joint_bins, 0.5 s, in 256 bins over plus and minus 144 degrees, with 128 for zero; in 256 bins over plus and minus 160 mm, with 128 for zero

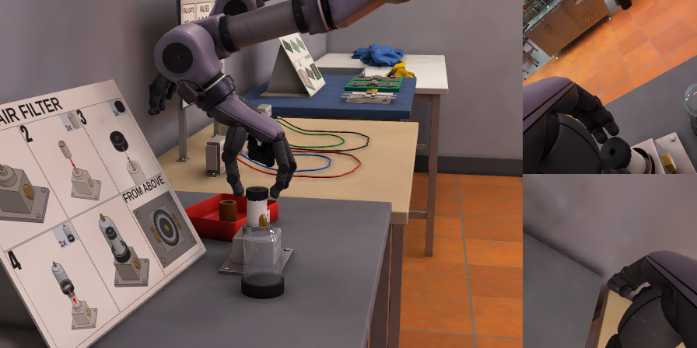R joints 39 -18 31 148 37 -153, 621 46 173, 0 0 -100, 100 0 0, 96, tips 15 -12 123, 26 105 124, 5 106 125, -16 106 122, -40 102 103. L joints 19 10 55 19 -110 -166, 353 359 117, 0 0 -100, 94 33 0, 37, tips 15 -21 125, 23 -73 125, 5 -73 125, -12 -41 58, -28 -39 52. Torso joints 772. Base. Camera -59 1464 410, 33 -91 -23, -94 -34 0

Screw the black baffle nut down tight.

128 128 128 128 128 128 255 128 128 128 128 128 128 128 128 128 128 128 128 128 128 128 123 135 135 152 135 159 107 128 128 128 128 128 128 128 128 128 128 128 132 128 129 132 128 128 128 128
